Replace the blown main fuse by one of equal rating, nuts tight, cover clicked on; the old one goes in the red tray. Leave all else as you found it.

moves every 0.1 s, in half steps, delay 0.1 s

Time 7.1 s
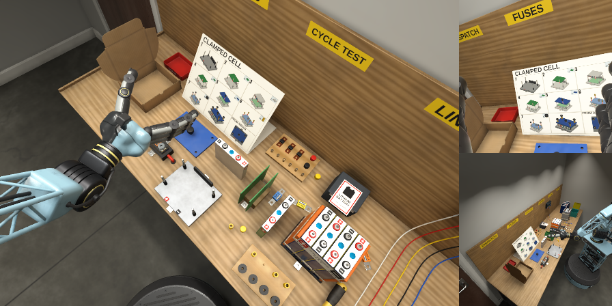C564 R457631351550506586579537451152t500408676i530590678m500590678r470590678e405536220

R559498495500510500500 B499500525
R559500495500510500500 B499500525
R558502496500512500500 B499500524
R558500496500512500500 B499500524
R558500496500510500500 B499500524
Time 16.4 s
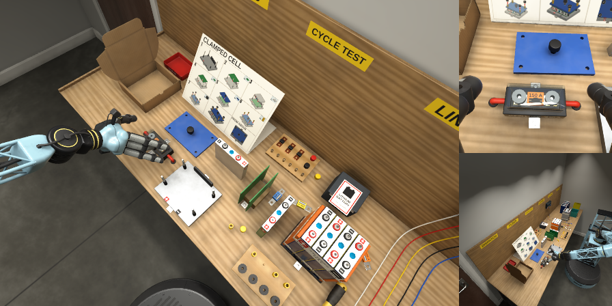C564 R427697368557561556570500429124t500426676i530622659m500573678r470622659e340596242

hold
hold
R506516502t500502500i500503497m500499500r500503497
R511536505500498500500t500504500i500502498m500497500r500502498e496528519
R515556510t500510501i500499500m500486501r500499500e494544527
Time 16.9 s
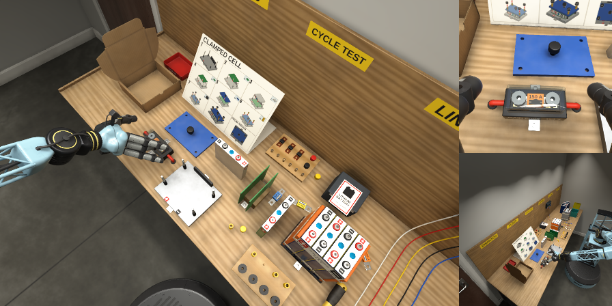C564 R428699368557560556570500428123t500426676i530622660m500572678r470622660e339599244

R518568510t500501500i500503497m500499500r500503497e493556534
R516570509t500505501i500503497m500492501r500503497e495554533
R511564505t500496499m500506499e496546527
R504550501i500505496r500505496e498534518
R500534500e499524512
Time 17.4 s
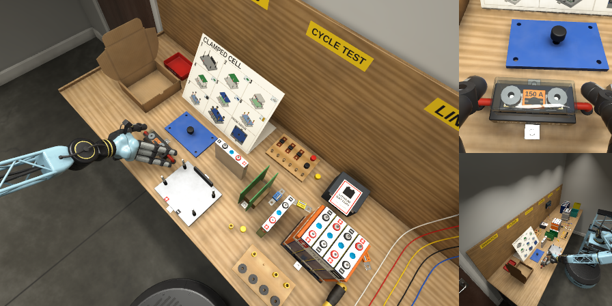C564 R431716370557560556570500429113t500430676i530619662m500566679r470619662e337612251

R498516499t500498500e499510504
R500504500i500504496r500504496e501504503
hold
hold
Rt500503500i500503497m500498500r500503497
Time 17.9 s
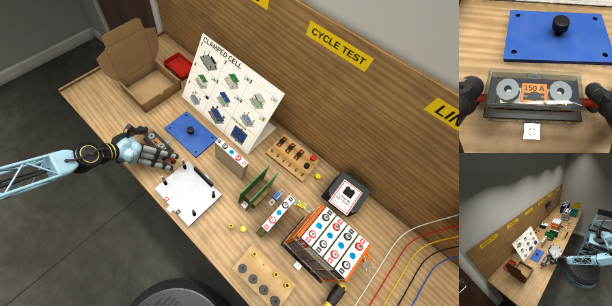C564 R431719370557560556570500429120t500427676i530621660m500570678r470621660e337614252

Rt500507500m500495500
R498500499500502500500t500510500m500492500
Rm500497500
Rt500508501i500502498m500485501r500502498
Rt500521500i500499501m500464497r500499501
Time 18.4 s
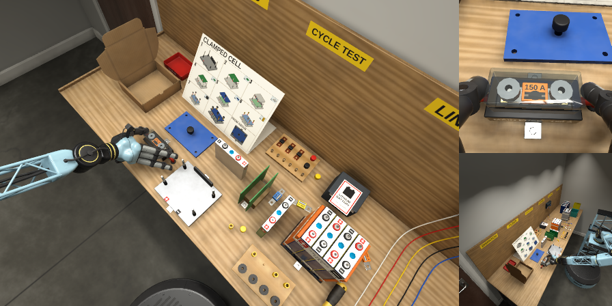C564 R431720370557560556570500428104t500435676i530620661m500562678r470620661e336615251

Rt500537497i500496503m500442488r500496503
Rt500542495i500493505m500439485r500493505
Rt500546493i500492506m500436482r500492506
Rt500544493i500492506m500439483r500492506
Rt500539495i500492505m500444487r500492505
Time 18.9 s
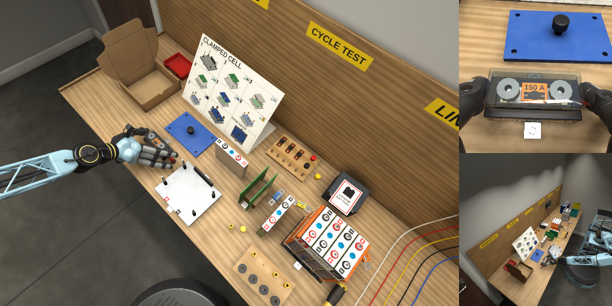C564 R431720370557560556570500429100t500437676i530611668m500560678r470611668e337614251

Rt500533497i500493505m500451491r500493505
R500498500t500527499i500494503m500459494r500494503
R502492501t500520500i500494503m500468497r500494503
R502484501t500517500i500498501m500473498r500498501
R500470500t500516500i500496502m500475498r500496502
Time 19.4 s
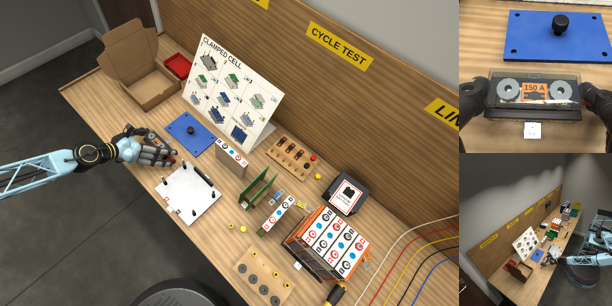C564 R431718370557560556570500428100t500437676i530602673m500560678r470602673e337613251

R498462499t500515500i500496502m500476498r500496502
R497458498t500517500i500497502m500473498r500497502
R492462494t500519500i500497501m500470498r500497501
R475472483t500521499m500468497
R457480471t500524499i500499500m500464496r500499500
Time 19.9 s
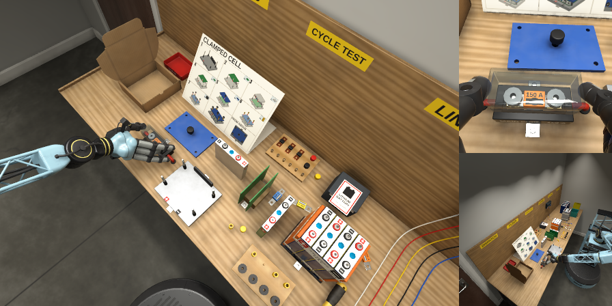C564 R429709369557560556570500428101t500436676i530598675m500561678r470598675e336607246

R442494460500498500500t500534497i500498500m500448490r500498500
R439508458t500543494i500498501m500436483r500498501
R448532462t500545493m500435482
R459550472i500499501r500499501
R474566485
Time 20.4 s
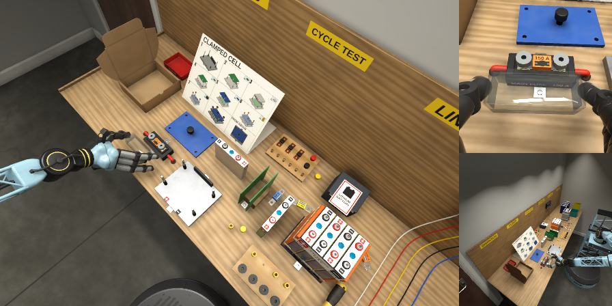C564 R414714359557560556571500429100t500437676i530596676m500561678r470596676e326612233

R486570493
R495560497
R499538497
R501518498
hold
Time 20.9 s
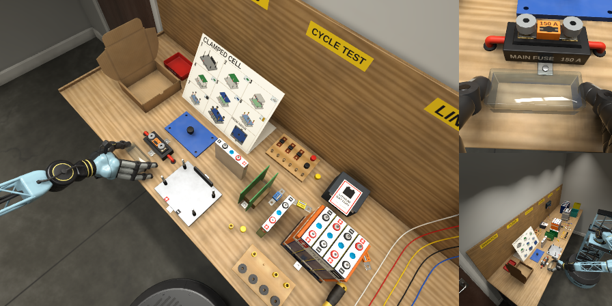C564 R412726358557560556571499429100t500437676i530595676m500561678r470596676e323623234

R501508498
hold
Rt500534496i500499500m500449490r500499500
R501502498t500512500i500499500m500482500r500500499
R501500498t500499500i500501500m500500501r500501500
R500500500i500501500r500501500
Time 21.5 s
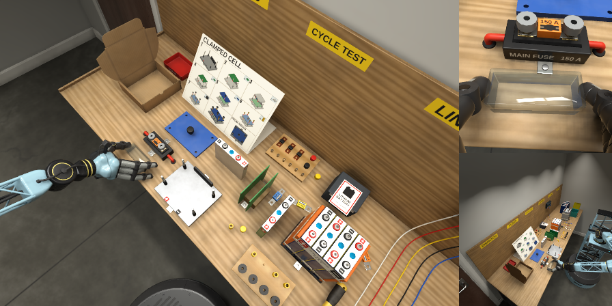C564 R413726358557560556571498429103t500436676i530595676m500562678r470595676e324623234

Rt500499500m500499500r500500501
Rm500499500
Rt500497501m500502500r500499500
Rt500497501
Rt500497501m500503500
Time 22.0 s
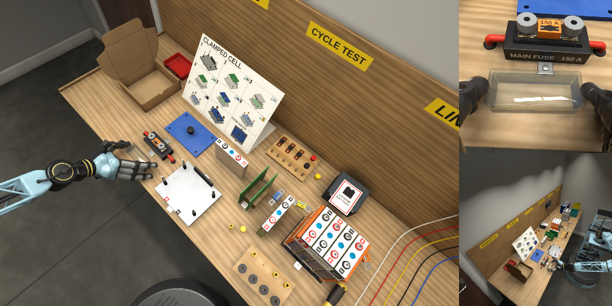C564 R412726358557560556571499429108t500433676i530596676m500564679r470596676e324622234

Rt500499500m500501500
Rt500502500
R501500498t500503500
R501494498t500503500r500499501
R501488498t500503500r500499501
R500478500
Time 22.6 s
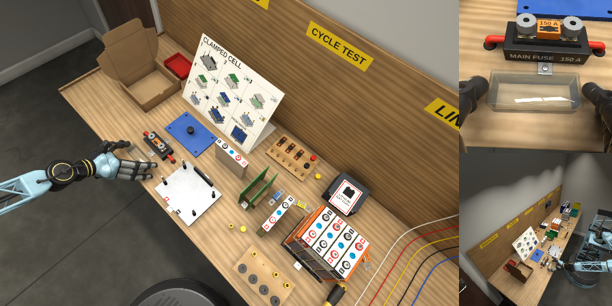C564 R413725358557560556571500429109t500434677i530596676m500566679r470596676e324621234

R500472500
R500480500t500499500i500507497m500501500r500507496
Rt500496500i500516491m500504500r500516491
Rt500495499i500521487r500517490
Rt500495499i500517488m500503499r500516490
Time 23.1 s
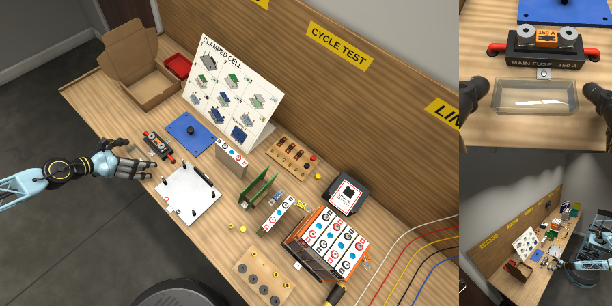C564 R413721358557560556570500429113t500432677i530609669m500568679r470608670e324618233

Rt500496499i500514489r500515489
Rt500497500r500512491
Rt500498500i500506495m500501500
R502498501498500499500t500496500i500504497m500498500r500504497
R504486505489498498500t500501500m500494500
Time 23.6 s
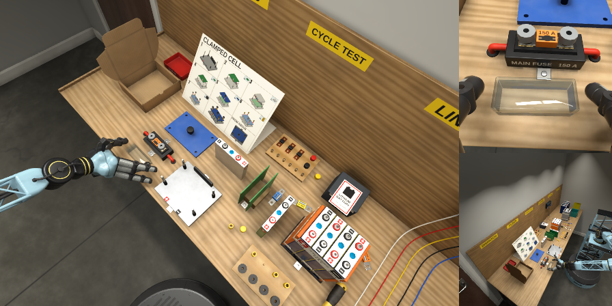C564 R413721358557560556570500429119t500428676i530624657m500570678r470623659e324618233

R506476509479496495500t500504500m500491500
R511476515463492494500t500509500m500489500
R512482521450486495500t500511500m500489500
R516484526445482499500t500510500m500488500e587418574
R518484527446478501500t500508500m500488500e584440572
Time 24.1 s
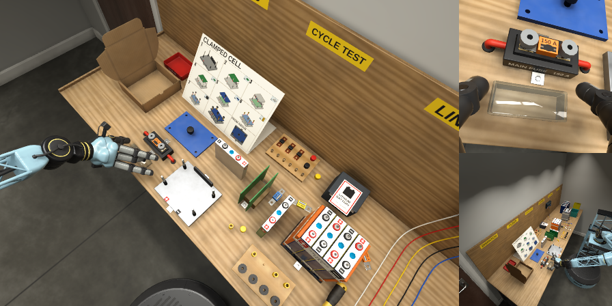C564 R416715362555576535577470445092t500438676i530623658m500553678r470625657e339601246

R517488529447474507500t500507500m500488500e582456571
R520490528449470514500t500507500m500488500e586460569
R521488529455468520500t500508500m500488500e592462568
R521488529461462524500t500509500m500488500e593464562
R521490529468458529500t500509500m500488500e592468556
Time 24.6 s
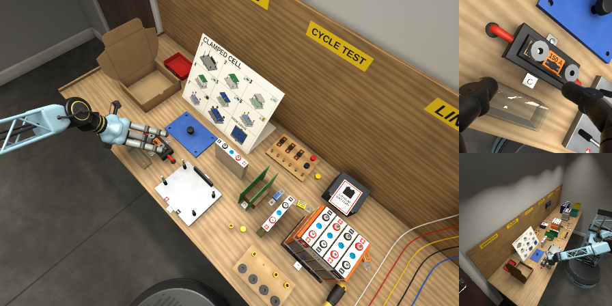C564 R420713369539591515591464482068t500446676i530623658m500537678r470625657e361592263

R522490527471458531500t500510500m500495500e589478554
R524490529475456533500t500511500m500495500e583490552
R522494527479456534500t500512500e580500553
R522500525484462530500t500512499e582500547
R516508519490470525500t500502500m500498500e581498541
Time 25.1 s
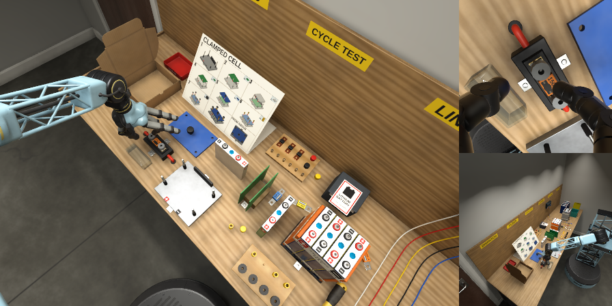C564 R425711376509600503596491525045t500461676i530623658m500529678r470625657e382589277

R511522512493480517500t500511497i500499501m500482494r500496503e568500532
R507530507497488512500t500502500i500501499m500500501r500501500
R502536504t500505500m500503501r500501499
R500532500i500502498
R498518499
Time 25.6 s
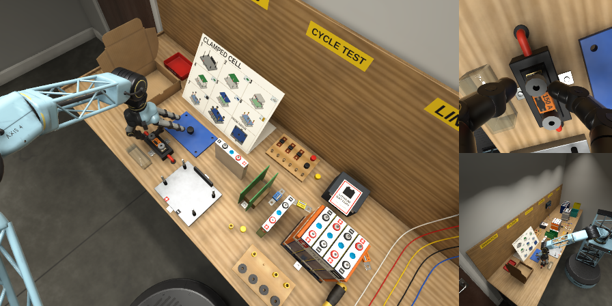C564 R427719378499600500593501536037t500467676i530623659m500527678r470624657e393592283

Ri500503497
Rt500501500m500501500
hold
R501500498t500502500i500502498m500498500
R504502498t500505500m500494500
R504502498t500508500m500490500
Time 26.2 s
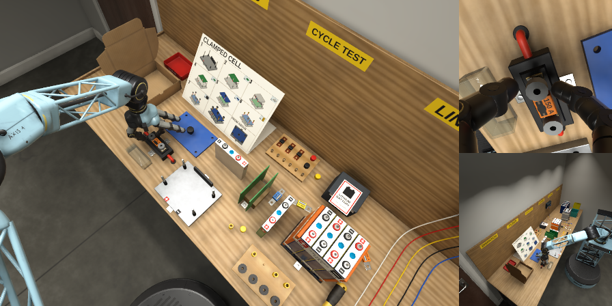C564 R427719377500600500594500535035t500469676i530622660m500528678r470624657e393592283

R503502499t500511500i500503497m500495500
Rt500504500m500495500
Rm500500499
R500500500500490500500t500508497i500502498m500483494r500498502
R500500500500462500500t500523490i500499501m500463482r500494505
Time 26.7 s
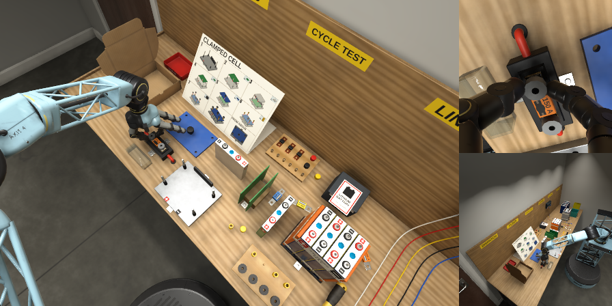C564 R428720377500600500593500536023t500476676i530621660m500522678r470624657e393592283

R500500500500438500500t500535481i500496504m500448467r500493506
R498498499500428500500t500536481i500493505m500449466r500492506
R498498499500426500500i500492506m500449467r500492506
R501498498500426500500t500534482i500492506m500450467r500492506
R501498498500434500500i500492505m500450468r500492505
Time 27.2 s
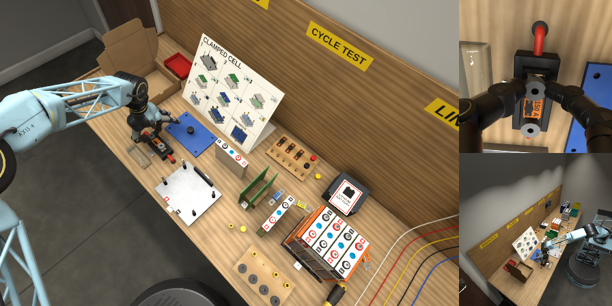C564 R428720377500600500557500582017t500478675i530613666m500519677r470614665e400588284

R501498498500462500500i500493504r500492505
Ri500496502r500492505
R500498500499500502500t500533483i500494503r500492505
Ri500493503r500492505
Ri500493503r500492504
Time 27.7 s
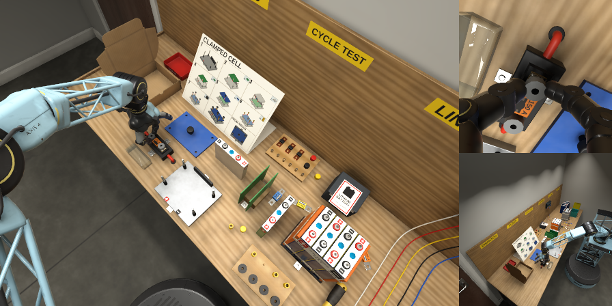C564 R427720377500600500536500593017t500478675i530603672m500519677r470603672e403587284

Ri500494503
hold
R501496498i500497502r500497501
hold
hold
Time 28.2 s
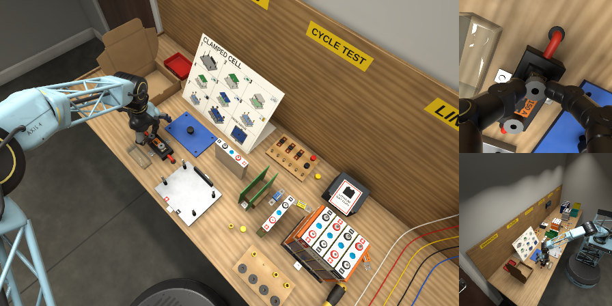C564 R428720377500600500536500593017t500478675i530595676m500519677r470594676e403587284

Rt500523490m500465482
R501496498500498500500t500505498m500491497r500501500
Rt500499500i500501500m500500501
R501496498500502500500m500501500
R500490500500510500500t500499500e489502498
R500484500500522500500m500500499
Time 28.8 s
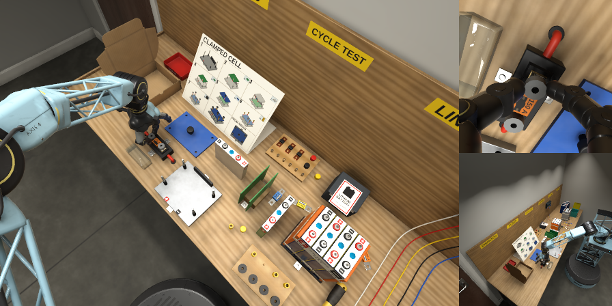C564 R428719377500600500538500592023t500476675i530596676m500522678r470595676e402586283

R498484499500538500500t500497499m500502499
R500490500500548500500m500503499
R498494499499544502500t500497500i500509495m500504500r500510495
R500496500498534499500t500498501i500518489m500504501r500517491
R500496500500520500500t500498501i500520488r500521487
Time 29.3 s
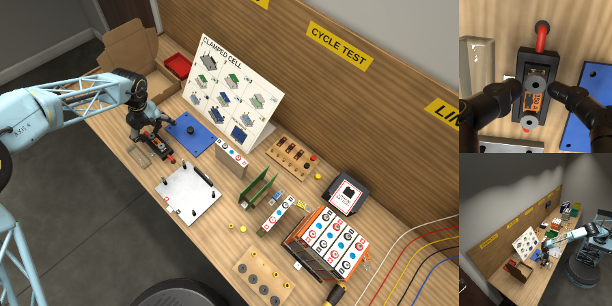C564 R428716377500600500569500573029t500473675i530603673m500525677r470604672e398587282

Ri500518487r500518487
Ri500512490r500511492
Ri500508493r500508493
Ri500505496r500505496
Ri500503498
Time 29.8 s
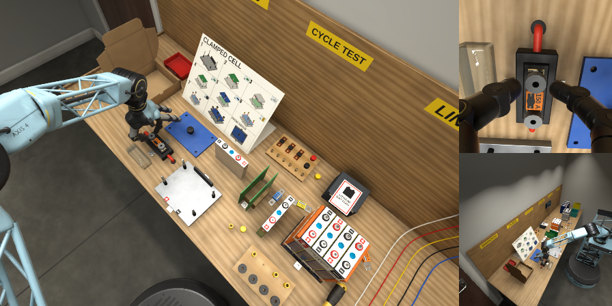C564 R427716377500600500571500570031t500472675i530623658m500526678r470623659e398587282

R504504505i500501499r500502498
R513510513
R519510511
R522504500r500504497
R525500495t500501500i500503497
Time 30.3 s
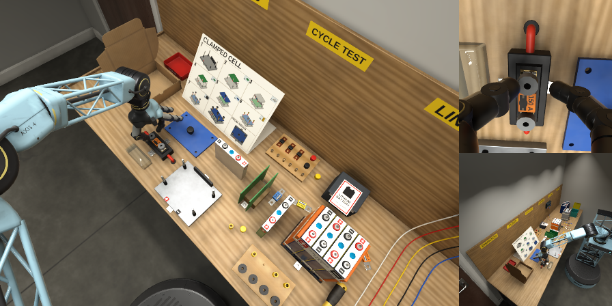C564 R431717379499600500571500571034t500469676i530620661m500526678r470623659e400589284

R527502499t500502500i500503497r500504496
R527504504t500503500r500501499
R523504509t500505500i500503497
R520504516i500503497
R516504523t500507499i500503497
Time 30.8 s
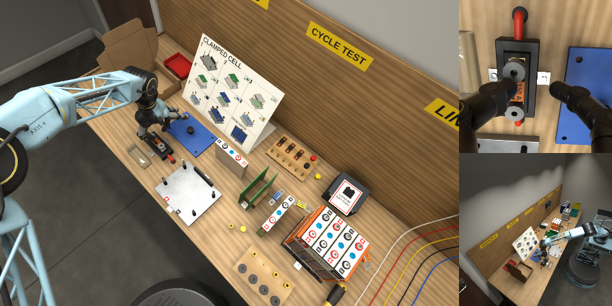C564 R436716380499600499571501571038t500465677i530618663m500526678r470625657e403590285

R511504530t500510498i500503497
R507504536t500514497i500503497
R498502542t500519496
R482502544t500525495i500505496
R470504537t500532494i500506495
